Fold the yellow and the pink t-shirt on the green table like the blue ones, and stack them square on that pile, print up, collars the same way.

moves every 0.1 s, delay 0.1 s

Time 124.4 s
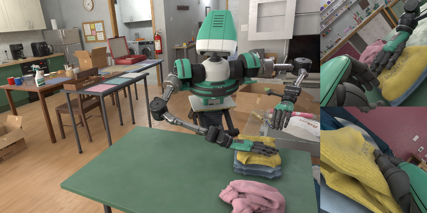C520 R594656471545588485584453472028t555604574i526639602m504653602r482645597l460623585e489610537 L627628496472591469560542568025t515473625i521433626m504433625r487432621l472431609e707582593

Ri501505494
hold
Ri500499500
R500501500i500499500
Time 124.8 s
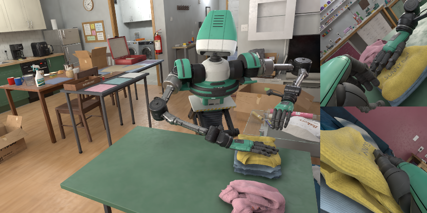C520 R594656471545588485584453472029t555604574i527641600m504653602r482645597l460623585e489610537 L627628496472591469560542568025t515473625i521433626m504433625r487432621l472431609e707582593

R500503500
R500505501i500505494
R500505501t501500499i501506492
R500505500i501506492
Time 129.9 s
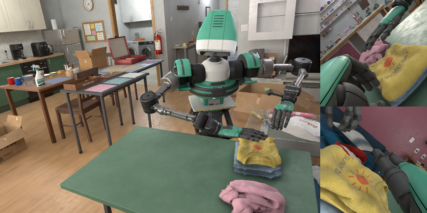C520 R579638472545588485584453472030t557604574i527643597m504654602r482644598l460623585e476600542 L627628496472591469560542568025t515473625i521433626m504433625r487432621l472431609e707582593

R475494502501500501500r500501500
R475495503t499500500
R474495502501500501500
R473497503501500502500e487492512
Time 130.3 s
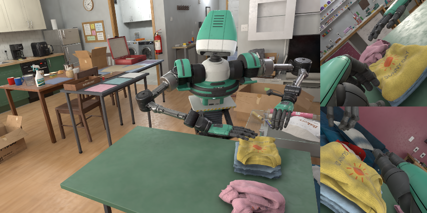C520 R568635473543589485584454471030t556604574i527643597m504654602r482645597l460623585e470599547 L627628496472591469560542568025t515473625i521433626m504433625r487432621l472431609e707582593

R477498503e489492510
R483499502
R490500501
hold
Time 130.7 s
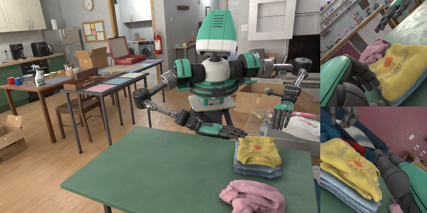C520 R559635474542590486585456471030t555604574i527643597m504654602r482645597l460623585e466597551 L627628496472591469560542568025t515473625i521433626m504433625r487432621l472431609e707582593

hold
hold
Rt503498501i500499502m500499501
Rt519481512i498491511m500493507r500498502
Rt521452530i496480518m500481515r502491509l502497504
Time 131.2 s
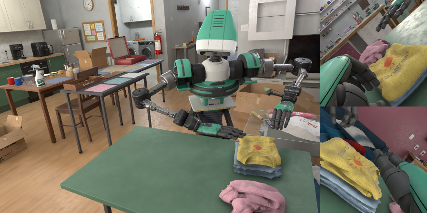C520 R559635474542590486585456471030t557603575i527643598m504653602r482645598l460623585e466597551 L627628496472591469560542568025t515473625i521433626m504433625r487432621l472431609e707582593

Rt500424545i495472522m500466520r503477518l505493508
Rt457410540i496474517m500465517r504474517l509487513
Rt442428522i498481510m499475509r503478513l510485513
Rt458458506m499485503r502483507l506489509
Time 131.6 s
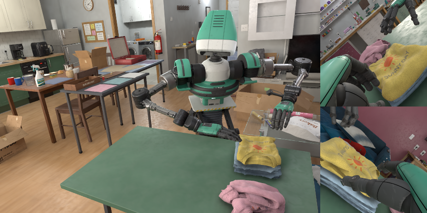C520 R559635474542590486585456471082t551518624i521613621m504617624r486621616l467614595e466597551 L627628496472591469560542568025t515473625i521433626m504433625r487432621l472431609e707582593

Rt482480497m500493500r501489504l503494505
Rt491492498
hold
hold
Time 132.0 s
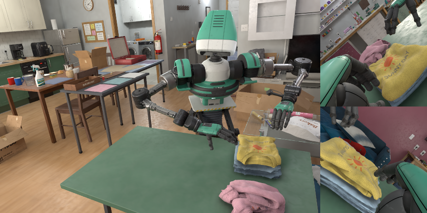C520 R559635474542590486585456471096t518488623i521606624m504606625r487607621l471604602e466597551 L627628496472591469560542568025t515473625i521433626m504433625r487432621l472431609e707582593

R498492499501503503500t498505501i500490501m500494500r500494500l501496502 L503492493502497499500t500505500i500495500m500495500r500495500l500495500
R497484498502507505500t499511501i500484501m500489500r500488500l501492504 L507484486504494497500t500508500i500492500m500492500r500492500l500492500
R497476495503510507500t499514501i500485501m500488500r500487500l500492504 L510477479506491495500
R497474494505512509500t500512500i500488500m500488500r500487500l500495503 L511474475507489495500
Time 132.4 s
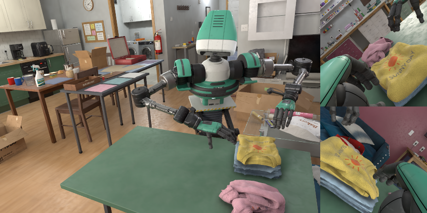C520 R558630473536592485585461464086t515495624i521593625m504598625r487598621l472599605e465592551 L629624492476593471558538573036t515478625i521428626m504428625r487427621l472425610e706582589

R496473493505513510500t500510500i500487500m500488500r500487500l500494503 L513475474508488495500
R495474492505513509500t500511500i500488500m500488500r500487500l501490503 L513478475508488495500
R494476491505512508500t500513500i500495500m500488500r500488500 L512480475508488495500
R493478491505512508500t500511500i500495500m500490500r500495500l500489501 L512483476507487495500
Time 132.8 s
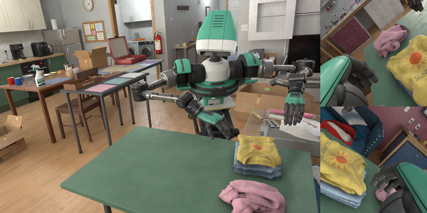C520 R555619470521597487581475447057t515509624i521579625m504584625r487582621l473589609e467584547 L635614482487597479546524585041t515481625i521425626m504425625r487424621l472423609e703581578

R492480490505511507500t500502500m500499500r500495500l500490500 L512486477507486497500e491493475
R492481489505509506500t500499500i500498500m500499500r500498500l500499500 L512487478507485498500
R491483487505509505500r500497500l500498500 L511488478507485498500
R490484486505509505500t501507500i500497500m500496500r500499500l500498500e509486491 L511490478507485497500
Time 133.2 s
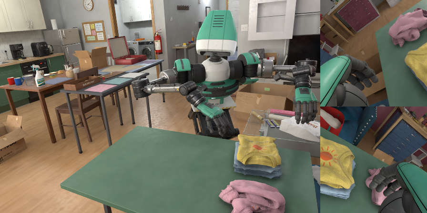C520 R551611466510599492573487433047t515515625i521576625m504579625r487577621l473581609e470579543 L640608472495599489528512595041t515481625i521425626m504425625r487424621l472423609e699578567

R489485486505509506500t500502500i500499500m500498500l500499500 L511491479506485497500
R489486486504508506500t500503500i500498500l500498500 L511493481506486498500
R491491489503506504500i500501500m500499500 L508496486505489499500
R494494492502505503500 L505498491503492499500
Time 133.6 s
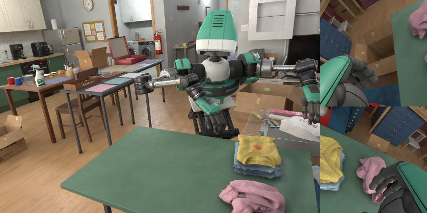C520 R546605460502600498565497424042t515518625i521574625m504576625r487576621l473579609e474574540 L645605464499600498507502600041t515481625i521425626m504425625r487424621l472423609e693576558

L503499496501496499500
hold
R500499500500500500500
hold
